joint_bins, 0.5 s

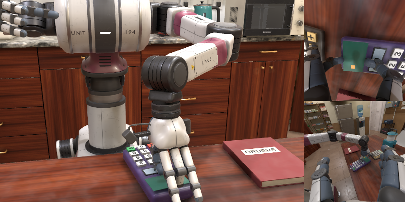R joints 134 81 75 125 -25 -33 37, 524 -164 1127, 32 93 -21, 94 -33 -5, 126, tips 0 -75 145, 23 74 147, 0 74 147, -23 74 147. L joints 99 17 91 66 -101 -82 60, 713 96 793, 10 2 -99, -98 -18 -10, 46, tips 0 32 128, 23 -92 138, 0 -31 131, -23 -92 138. Torso joints 123. Camera 1280 -51 1165, -93 18 -31, 19 98 0

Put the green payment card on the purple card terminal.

128 128 128 128 128 128 128 255 128 128 128 128 128 128 128 128 128 128 128 128 129 128 128 128 129 127 128 90 128 130 129 128 128 128 128 124 129 128 128 128 128
